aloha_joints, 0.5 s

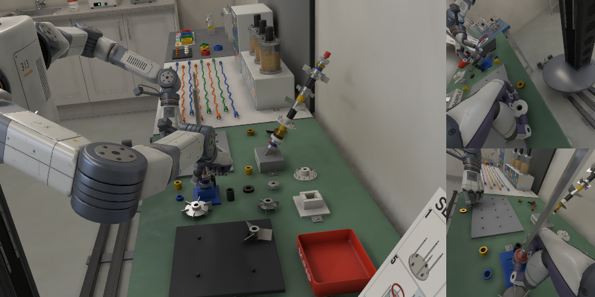R joints 73 36 -97 103 78 -33 24, 474 20 57, -25 27 -93, 64 77 5, 16, tips 18 25 107, 17 68 108, 7 44 67, -10 41 60, -21 40 54. L joints 34 80 -63 105 115 -59 -82, 355 343 2, -9 1 -100, 0 100 1, 20, tips 17 -22 106, 17 -71 107, 7 -44 65, -10 -42 58, -21 -41 53. Torso joints 654. Camera 491 -976 612, 3 90 -43, 99 -8 -9
[0.599, 1.391, -1.101, 1.826, 2.000, -1.032, -1.429, 0.21, 0.017, -0.022, 0.106, 0.017, -0.071, 0.107, 0.007, -0.044, 0.065, -0.010, -0.042, 0.058, -0.021, -0.041, 0.053, 1.268, 0.621, -1.692, 1.797, 1.354, -0.573, 0.412, 0.17, 0.018, 0.025, 0.107, 0.017, 0.068, 0.108, 0.007, 0.044, 0.067, -0.010, 0.041, 0.060, -0.021, 0.040, 0.054, 0.654]

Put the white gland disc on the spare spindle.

[0.599, 1.390, -1.102, 1.825, 2.000, -1.032, -1.430, 0.05, 0.017, -0.025, 0.105, 0.018, -0.067, 0.106, 0.007, -0.044, 0.065, -0.010, -0.042, 0.058, -0.021, -0.041, 0.053, 1.264, 0.621, -1.693, 1.795, 1.350, -0.570, 0.411, 0.25, 0.018, 0.019, 0.107, 0.017, 0.072, 0.109, 0.007, 0.044, 0.066, -0.010, 0.042, 0.059, -0.021, 0.040, 0.054, 0.654]
